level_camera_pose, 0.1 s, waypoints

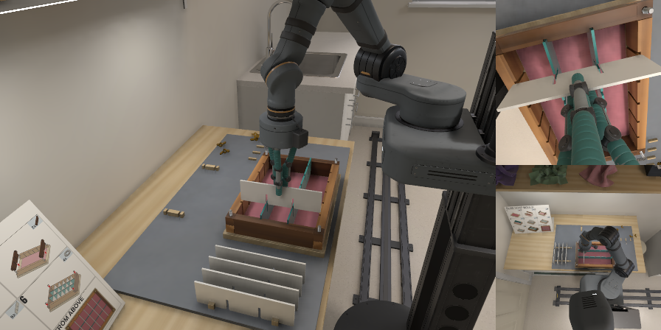R 65 531 788, 0 100 0, -98 0 -20, 8. Base. Camera 671, -2 50 86, 100 3 0
R516633447500600500402500480008 B500500500

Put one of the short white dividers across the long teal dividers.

R516637447501600500402501479000
